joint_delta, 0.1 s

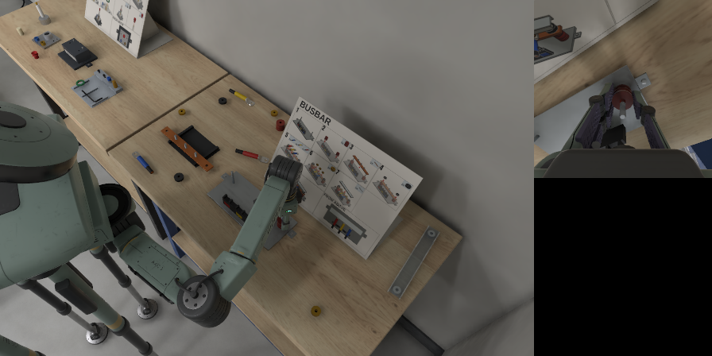R joints 72 102 -76 108 -74 99 -131, 663 -127 38, 0 0 -100, -17 -98 0, 29. Torso joints 578. Base. Camera 368 -636 1086, 25 52 -82, 90 -43 0

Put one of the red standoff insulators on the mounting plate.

R500499499501499499500516 B500500500
